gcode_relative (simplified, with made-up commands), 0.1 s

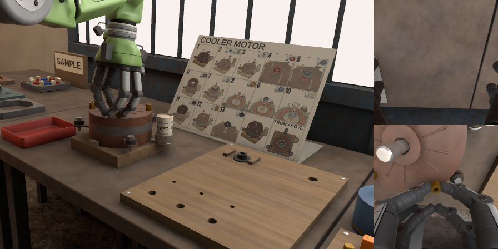R 361 3 103, -15 -9 -98, 48 -87 0, 10, tips 18 -12 147, 18 13 147, -18 5 147, -18 -8 146. L 522 358 125, 0 0 -100, -31 95 0, 126, tips 19 86 139, 18 -86 139, -18 -86 139, -18 86 139. Base. Camera 81 -681 307, 54 79 -30, 83 -55 6

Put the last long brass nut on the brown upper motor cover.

T1 G91 G1 X-0.2 Y0.1 Z1.1 A0.0 B0.0 C0.0 S10.8
T1 M100 (thumb) -0.7 -1.2 -0.9
T1 M100 (middle) 0.0 1.4 0.2
